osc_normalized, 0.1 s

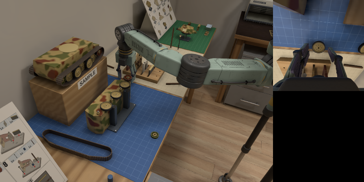R 841 -55 32, -1 -9 -100, 99 -10 0, 60. Base. Camera 589 814 667, 17 -76 -63, -97 -25 4

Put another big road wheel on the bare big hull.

[0.001, 0.002, -0.020, 0.000, 0.000, 0.000, 0.01, 0.000, 0.000, 0.000]
